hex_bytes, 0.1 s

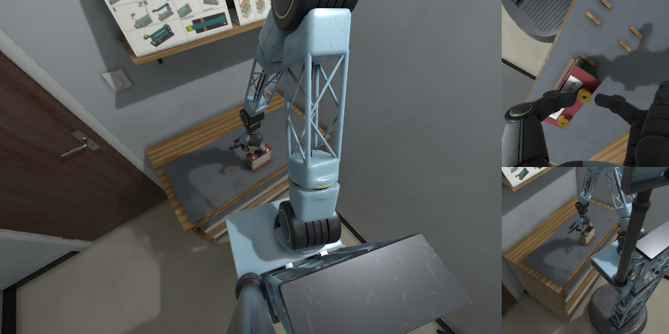R 7 787 558, 1 100 0, -92 0 39, 30, tips 0 -28 158, 30 124 157, 0 26 160, -30 120 161. Base. Camera 1736, 0 86 50, 100 0 0

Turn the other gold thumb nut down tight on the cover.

8008008008077F4538CD9800800800800800800800800800800800800800800800
